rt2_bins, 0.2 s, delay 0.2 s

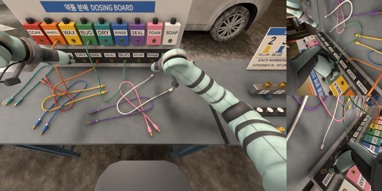R 591 -92 963, 67 -43 -60, 34 90 -27, 25, tips 13 11 105, 16 48 92, 4 49 106. L 500 302 1075, 69 41 -60, -31 91 27, 0, tips 15 -31 91, 15 -47 92, 5 -36 63. Base. Head 0 45. Camera 156 1 1328, 58 0 -81, 0 -100 0

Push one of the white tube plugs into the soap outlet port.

0 141 142 106 127 128 114 177 128 128 128 128 128 128 128 128 128 128 128 128 128 128 128 255 128 128 128 128 128 128 128 128 128 128 128 128 128 128
